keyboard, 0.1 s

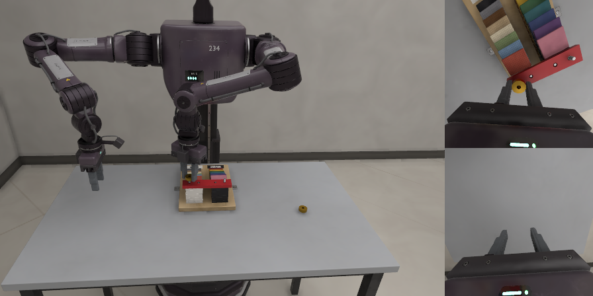R -385 582 846, 0 100 0, 8 0 -100, 49. L -96 590 906, 0 100 0, 88 0 -47, 29. Base. Camera 1553, 1 47 88, 100 -3 0

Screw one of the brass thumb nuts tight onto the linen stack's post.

L> f2 x29
